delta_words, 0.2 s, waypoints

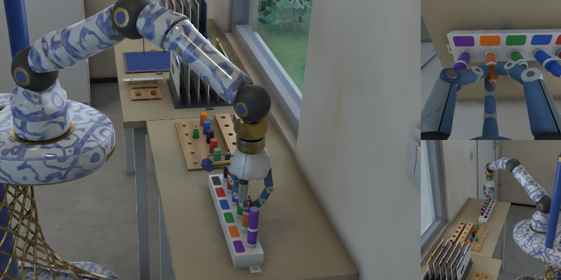R 102 767 1073, 3 100 4, 34 -5 94, 9, tips 0 -10 144, 12 7 144, -13 5 145. Base. Camera 867, 1 49 87, 100 -3 0

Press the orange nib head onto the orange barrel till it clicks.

R down 3 near 1 close 9t500509495i486492492m515492492 B500500500
